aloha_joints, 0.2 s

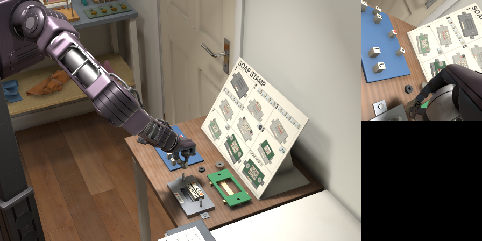R joints -33 71 -19 98 -19 -16 80, 310 -424 87, 8 -15 -99, 99 11 7, 3, tips 13 28 104, 14 50 105, 6 38 53, -8 35 48, -18 34 43. Torso joints 914. Base. Camera -658 -1270 1140, 61 54 -57, 65 -76 -3
[-0.572, 1.242, -0.330, 1.702, -0.328, -0.286, 1.400, 0.03, 0.013, 0.028, 0.104, 0.014, 0.050, 0.105, 0.006, 0.038, 0.053, -0.008, 0.035, 0.048, -0.018, 0.034, 0.043, 0.914, 0.000, 0.000, 0.000]

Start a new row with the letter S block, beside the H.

[-0.807, 1.065, -0.039, 1.721, -0.448, -0.428, 1.520, 0.00, 0.015, 0.040, 0.100, 0.015, 0.039, 0.101, 0.006, 0.037, 0.053, -0.008, 0.035, 0.047, -0.018, 0.034, 0.043, 0.914, 0.000, 0.000, 0.000]
